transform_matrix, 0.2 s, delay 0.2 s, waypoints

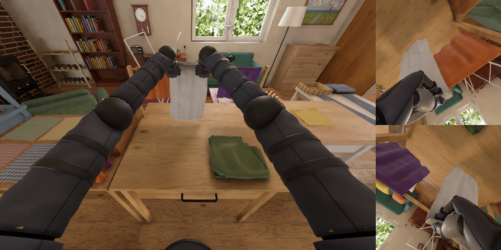R 879 -96 1230, 100 -1 8, 8 0 -100, 0, tips 16 37 125, 21 49 125, 7 48 126, -12 47 122, -27 49 109. L 880 94 1230, 100 -1 9, -9 0 100, 0, tips 16 -40 125, 21 -52 126, 6 -48 126, -12 -48 123, -28 -50 109. Base. Head 0 41. Camera 134 0 1439, 75 0 -66, 0 -100 0
right matrix: -0.013 0.084 0.996 0.879 -1.000 -0.005 -0.012 -0.096 0.004 -0.996 0.084 1.230; gripper: 0.000; thumb: 0.016 0.037 0.125; index: 0.021 0.049 0.125; middle: 0.007 0.048 0.126; ring: -0.012 0.047 0.122; little: -0.027 0.049 0.109
left matrix: 0.009 -0.090 0.996 0.880 1.000 0.002 -0.009 0.094 -0.001 0.996 0.090 1.230; gripper: 0.000; thumb: 0.016 -0.040 0.125; index: 0.021 -0.052 0.126; middle: 0.006 -0.048 0.126; ring: -0.012 -0.048 0.123; little: -0.028 -0.050 0.109
base: 0.000 0.000 0.000
head: 0.000 0.722

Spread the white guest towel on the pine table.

right matrix: -0.012 0.092 0.996 0.879 -1.000 -0.003 -0.012 -0.096 0.002 -0.996 0.092 1.230; thumb: 0.020 0.076 0.104; index: 0.018 0.028 0.114; middle: 0.005 0.037 0.120; ring: -0.012 0.047 0.121; little: -0.028 0.050 0.109
left matrix: 0.010 -0.089 0.996 0.881 1.000 0.003 -0.010 0.094 -0.002 0.996 0.089 1.230; thumb: 0.020 -0.079 0.104; index: 0.019 -0.031 0.116; middle: 0.005 -0.037 0.119; ring: -0.012 -0.048 0.122; little: -0.028 -0.049 0.109
